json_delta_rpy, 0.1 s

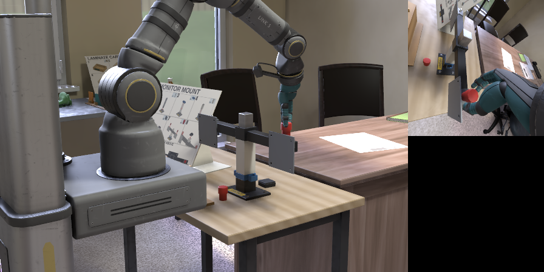R 525 61 233, -13 -17 -98, 69 69 -21, 35, tips 13 15 104, 20 63 106, 5 63 105. Base. Camera -418 -994 514, 53 82 -22, 83 -55 -2

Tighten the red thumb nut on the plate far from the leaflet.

{"arm": {"position": {"x": 0.1, "y": 0.3, "z": -0.8}, "rotation": {"roll": -0.2, "pitch": -0.1, "yaw": 12.2}}}
